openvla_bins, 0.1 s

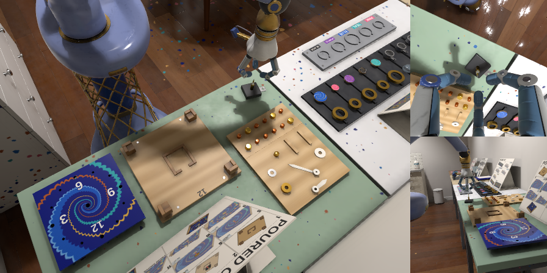R 159 -201 843, -2 50 86, 89 -38 24, 30, tips 0 -23 133, 20 11 132, -20 11 132. Base. Camera 715, 1 -50 -86

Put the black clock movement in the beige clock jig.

128 129 130 128 128 128 54 128 128 128 128 128 128 128 128 128 128 128 128
